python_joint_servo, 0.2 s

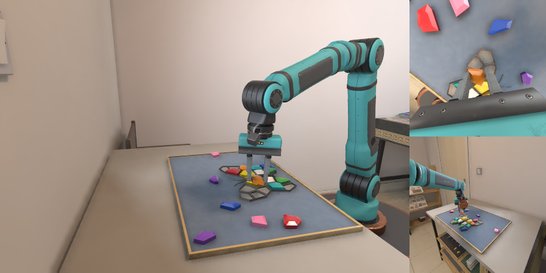R joints -18 13 94 0 72 137, 744 222 66, 1 0 -100, 88 -48 1, 34. Camera 1084 787 355, -30 -92 -26, -95 31 0
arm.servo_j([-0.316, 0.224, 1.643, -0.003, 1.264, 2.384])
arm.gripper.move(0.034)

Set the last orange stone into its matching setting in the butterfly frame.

arm.servo_j([-0.313, 0.187, 1.706, 0.002, 1.246, 2.729])
arm.gripper.move(0.000)
